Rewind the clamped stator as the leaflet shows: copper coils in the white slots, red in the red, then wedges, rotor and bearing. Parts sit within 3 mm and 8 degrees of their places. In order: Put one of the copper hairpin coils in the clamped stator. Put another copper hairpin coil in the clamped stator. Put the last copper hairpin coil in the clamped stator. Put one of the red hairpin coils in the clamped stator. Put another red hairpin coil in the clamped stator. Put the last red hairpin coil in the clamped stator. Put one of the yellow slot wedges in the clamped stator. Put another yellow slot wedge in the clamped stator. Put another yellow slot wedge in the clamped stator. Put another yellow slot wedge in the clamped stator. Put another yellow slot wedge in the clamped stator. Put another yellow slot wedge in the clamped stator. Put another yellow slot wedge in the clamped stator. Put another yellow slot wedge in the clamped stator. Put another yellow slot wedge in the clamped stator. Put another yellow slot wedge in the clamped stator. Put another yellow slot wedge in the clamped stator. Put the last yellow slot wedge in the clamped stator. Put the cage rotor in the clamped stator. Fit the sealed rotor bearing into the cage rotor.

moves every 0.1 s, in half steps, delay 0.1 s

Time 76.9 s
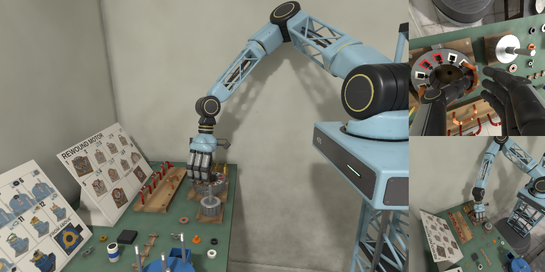C518 R492611462489597479458476413025t500473676i530520678m500521678r470520678e582469507

R438478535500562500500e464464470
R427494542499576499500e442466461
R422502545500580497500e426462451
R419502545501582499500e413462441
R417504546503584500500e407466434
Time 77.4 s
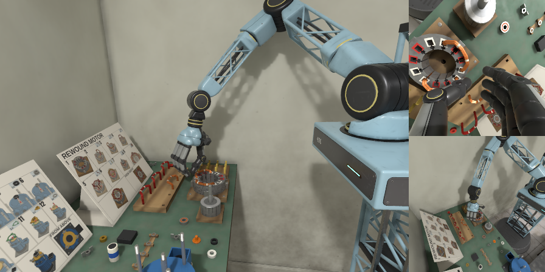C518 R474607472480597489413477456021t500476676i530520678m500521678r470520678e566458496

R417508546503584500500
R427516539500574500500
R449528528501552501500
R472536517503528500500
R488530508503512500500
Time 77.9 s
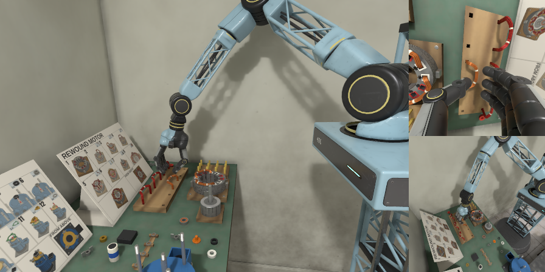C518 R456612483478597502404478515021t500477676i530520678m500521678r470520678e546457484

R499520501
R503510500
hold
hold
hold
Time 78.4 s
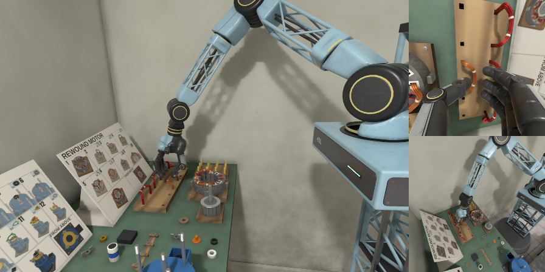C518 R455616483478597504404477517021t500477676i530520678m500521678r470520678e543458482

R500506500
R500512500
R500520500500498500500
R500524500t500503499i500499500m500499500r500498500
R500522500t500506499i500495500m500496500r500495500e490514504
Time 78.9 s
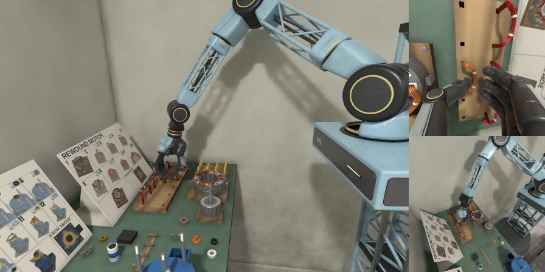C518 R455618483478597503404478517021t500477676i530520678m500521678r470520678e542460482

R499516499t500506500e491510502
R500508500i500495500m500496500r500495500e494506500
R500504500t500504500i500495500m500496500r500495500e497502500
Rt500505500i500495500m500496500r500495500e499500499
Rt500505500i500495500m500496500r500495500
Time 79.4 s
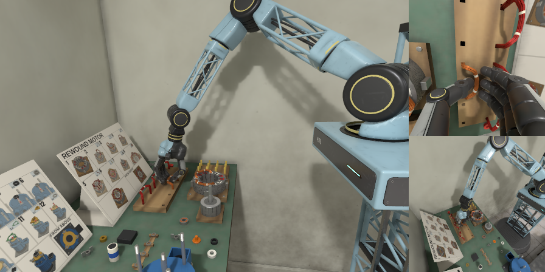C518 R455622483478597503404477516011t500483676i530515678m500517678r470514678e540462483

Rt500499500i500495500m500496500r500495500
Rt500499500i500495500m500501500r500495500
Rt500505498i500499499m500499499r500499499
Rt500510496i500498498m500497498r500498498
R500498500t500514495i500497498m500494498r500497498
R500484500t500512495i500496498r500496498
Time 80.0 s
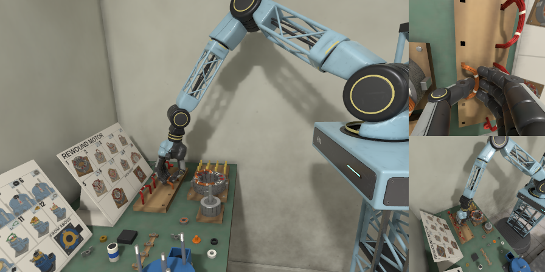C518 R455622483478597503404477516005t500485676i530509677m500514678r470509677e540462483

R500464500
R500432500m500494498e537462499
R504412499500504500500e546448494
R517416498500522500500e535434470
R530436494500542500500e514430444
